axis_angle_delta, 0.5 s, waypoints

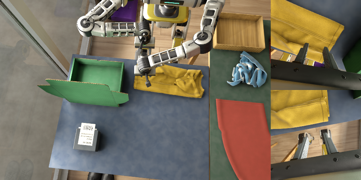R 272 -109 78, 12 9 -99, 1 -100 -9, 40. L 419 -95 81, -13 7 -99, 6 -99 -8, 40. Base. Camera 863 -106 1220, -29 -3 -96, -10 100 0

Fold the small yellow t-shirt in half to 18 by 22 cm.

right position: 0.0 0.1 -0.1; rotation: -0.19 0.05 0.98 1.6
left position: 0.0 -0.7 -0.3; rotation: 0.14 0.01 -0.99 1.5
base: 0.0 0.0 0.0
